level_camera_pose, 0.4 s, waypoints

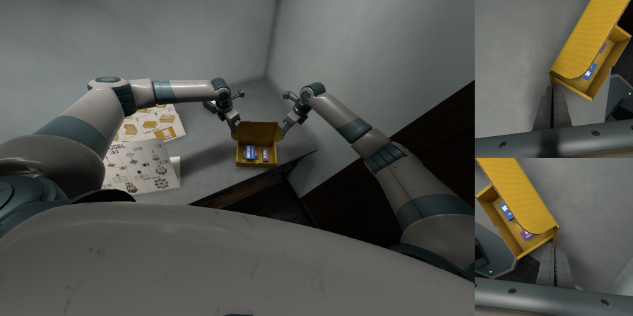R 235 708 498, -18 98 1, 68 12 72, 1. L -19 709 511, 19 98 -1, 59 -13 -79, 1. Base. Camera 874, 0 90 44, 100 0 0
R559677374482598501568512572001 L495677378519598499559487421001 B500500500

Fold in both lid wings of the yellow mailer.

R553677369496599516599502512000 L501677372505599515597498477000
